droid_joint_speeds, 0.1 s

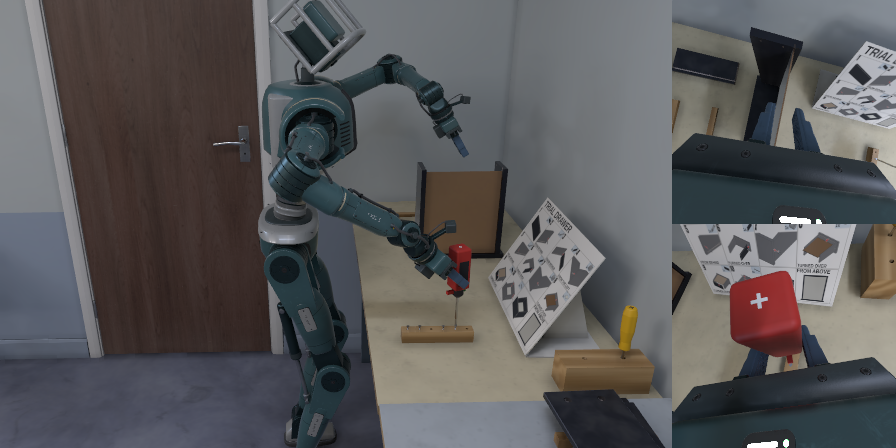R joints 90 100 -127 119 56 -12 17, 392 -397 174, 69 25 -68, 34 -94 0, 42. L joints 110 34 -104 113 -107 75 82, 502 104 361, 52 0 -85, 0 -100 1, 26. Torso joints 475. Base. Camera 76 -1696 829, 2 93 -36, 100 -2 -1

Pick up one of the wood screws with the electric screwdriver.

[0.00, 0.00, 0.00, 0.00, 0.00, 0.00, 0.00, 0.71, 0.00, 0.00, 0.00, 0.00, 0.00, 0.00, 0.00, 0.77, 0.000, 0.000, 0.000, 0.00]
